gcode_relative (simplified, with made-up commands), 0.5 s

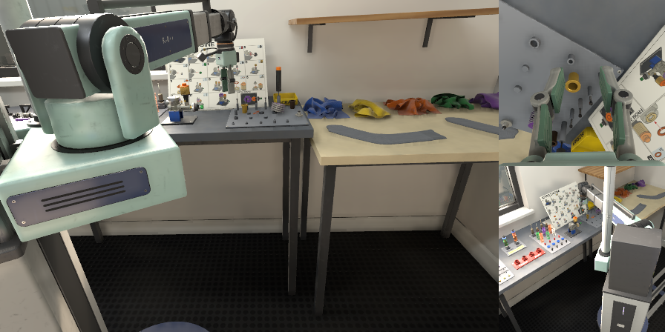R 485 480 955, 0 0 -100, -6 100 0, 39. Base. Camera 68 -543 1161, 39 81 -44, 89 -45 -5

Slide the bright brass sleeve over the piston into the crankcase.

G91 G1 X33.4 Y-8.3 Z-34.9 A0.0 B0.3 C-6.8 S39.3
